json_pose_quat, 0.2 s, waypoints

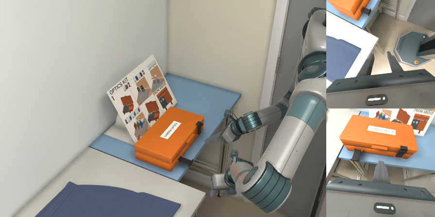R 451 -48 83, 69 -15 -70, -20 -98 1, 0. L 332 294 126, 28 -37 -89, -89 -45 -9, 50. Base. Camera 194 1455 1337, 25 -78 -58, -95 -30 0
{"right": {"position": [0.451, -0.048, 0.083], "rotation": [0.042, 0.918, -0.093, 0.383], "gripper": 0.000}, "left": {"position": [0.332, 0.294, 0.126], "rotation": [0.086, 0.822, -0.517, 0.222], "gripper": 0.050}, "base": [0.000, 0.000, 0.000]}

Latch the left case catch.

{"right": {"position": [0.455, 0.026, 0.067], "rotation": [0.040, 0.919, -0.092, 0.382]}, "left": {"rotation": [0.086, 0.822, -0.517, 0.221]}}
